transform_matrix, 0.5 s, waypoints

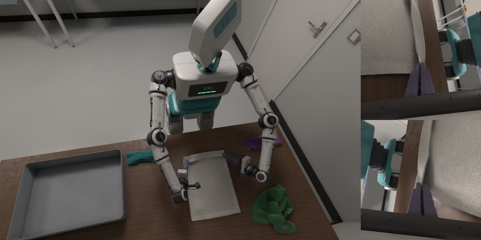R 412 -137 826, -77 35 -54, 58 0 -82, 3. L 409 110 825, -73 -44 -52, -57 -1 82, 2. Base. Camera 718 -305 1888, -49 15 -86, 19 98 6
right matrix: 0.286 0.576 -0.766 0.412 0.936 0.003 0.351 -0.137 0.205 -0.818 -0.538 0.826; gripper: 0.003
left matrix: 0.365 -0.574 -0.733 0.409 -0.897 -0.005 -0.443 0.110 0.251 0.819 -0.517 0.825; gripper: 0.002
base: 0.000 0.000 0.000

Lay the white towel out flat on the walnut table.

right matrix: 0.286 0.575 -0.767 0.420 0.936 0.003 0.351 -0.140 0.204 -0.818 -0.538 0.833; gripper: 0.021
left gripper: 0.000
